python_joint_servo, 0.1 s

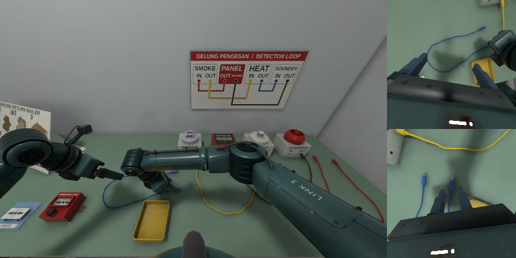R joints 75 -15 -96 72 62 -104 145, 413 93 64, 24 -35 -91, -84 -54 -1, 30. L joints 11 57 2 133 66 -95 13, 396 294 176, 42 -19 -89, -43 -90 0, 110. Torso joints 454. Base. Head 0 35. Camera 117 0 540, 82 0 -57, 0 -100 0
right.servo_j([1.307, -0.257, -1.674, 1.253, 1.079, -1.812, 2.524])
right.gripper.move(0.030)
left.servo_j([0.191, 0.997, 0.035, 2.320, 1.157, -1.658, 0.230])
left.gripper.move(0.110)
torso.move(0.454)
base.move(0.000, 0.000, 0.000)
head.move(0.001, 0.609)

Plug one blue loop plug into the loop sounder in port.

right.servo_j([1.289, -0.242, -1.688, 1.248, 1.062, -1.789, 2.515])
left.servo_j([0.193, 0.997, 0.033, 2.320, 1.157, -1.658, 0.230])
head.move(0.003, 0.609)
